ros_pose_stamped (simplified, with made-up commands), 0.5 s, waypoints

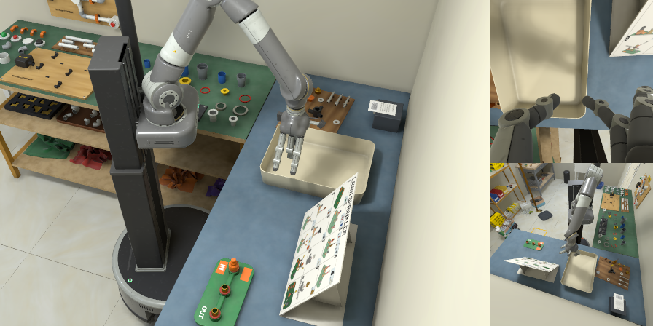R 521 -85 195, 6 3 -100, -37 -93 -5, 40, tips 0 -33 176, 30 117 164, 0 31 178, -30 125 157. Base. Camera 337 -1371 1413, 0 70 -71, 100 -1 0
pose: {position: {x: 0.5214, y: -0.0849, z: 0.1950}, orientation: {x: -0.981, y: 0.191, z: -0.025, w: 0.021}}
gripper: {position: 0.0402}
thumb: {thumb_x: 0.0000, thumb_y: -0.0327, thumb_z: 0.1758}
index: {index_x: 0.0303, index_y: 0.1170, index_z: 0.1637}
middle: {middle_x: 0.0000, middle_y: 0.0307, middle_z: 0.1783}
ring: {ring_x: -0.0303, ring_y: 0.1249, ring_z: 0.1568}
base: {forward: 0.0000, left: 0.0000, turn_left: 0.000}

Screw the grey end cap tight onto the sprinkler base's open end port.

pose: {position: {x: 0.5884, y: 0.0385, z: 0.1812}, orientation: {x: -0.981, y: -0.188, z: -0.046, w: 0.000}}
gripper: {position: 0.0400}
thumb: {thumb_x: 0.0000, thumb_y: -0.0329, thumb_z: 0.1757}
index: {index_x: 0.0303, index_y: 0.1252, index_z: 0.1571}
middle: {middle_x: 0.0000, middle_y: 0.0302, middle_z: 0.1783}
ring: {ring_x: -0.0303, ring_y: 0.1251, ring_z: 0.1563}
